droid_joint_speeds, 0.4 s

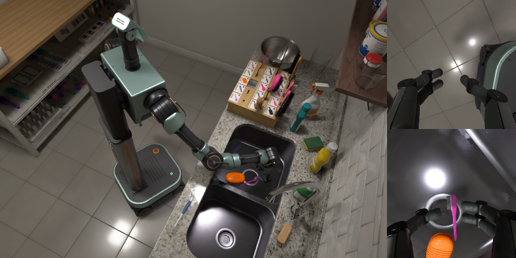R joints 20 45 57 41 -86 80, 459 -602 753, 0 0 -100, -22 -98 0, 33, tips 0 -26 130, 12 24 131, -12 24 131. L joints -13 8 33 0 -16 90, 132 352 386, 8 13 -99, -2 -99 -14, 32, tips 0 25 145, 12 -24 147, -12 -23 146. Torso joints 687. Base. Camera -264 -883 2193, 34 43 -84, 82 -57 4

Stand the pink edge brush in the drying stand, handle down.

[0.03, -0.04, -0.09, -0.04, 0.06, -0.04, 0.74, 0.000, 0.000, 0.000, 0.000, 0.000, 0.000, 0.000, 0.000, 0.000, 0.00, 0.00, 0.00, 0.00, 0.00, 0.00, 0.74, 0.000, 0.000, 0.000, 0.000, 0.000, 0.000, 0.000, 0.000, 0.000, 0.000, 0.000, 0.000, 0.000]
